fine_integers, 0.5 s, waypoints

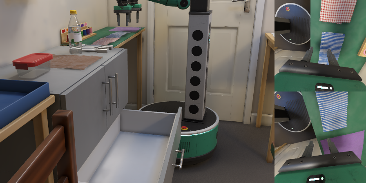R 384 -197 885, 0 -1 -100, 100 1 0, 50. L 392 5 884, -1 0 -100, 100 0 -1, 50. Base. Camera -366 2015 1127, 29 -90 -32, -95 -31 0
38419,-19677,88490,22127,22265,-122,4984,39163,492,88363,-22151,-22173,29,4962,0,0,0

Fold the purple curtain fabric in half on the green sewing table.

38415,-19750,88483,22036,22331,-84,4984,39204,393,88321,-22115,-22206,63,4962,4,2,-2547
